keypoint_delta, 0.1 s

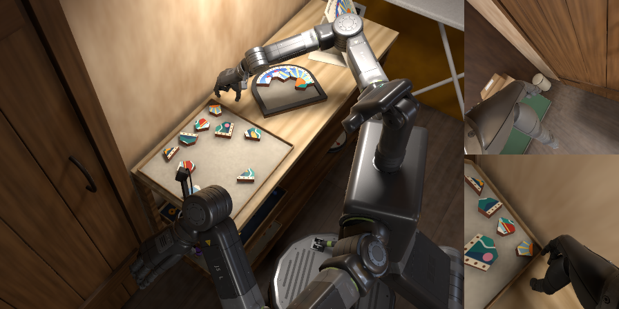R -34 1177 1087, 1 100 0, -95 1 30, 36, tips 15 12 124, 15 82 126, 6 44 74, -10 40 66, -22 39 60. L -156 876 338, 0 100 0, 93 0 36, 96, tips 15 12 123, 21 -106 124, 4 -106 125, -13 -107 122, -28 -104 102. Base. Camera 1240, -1 82 57, 100 1 0

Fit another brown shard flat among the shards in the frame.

R464511480496500514499499483t500500500i500500500m500500500l500500500 L499500500 B500500500
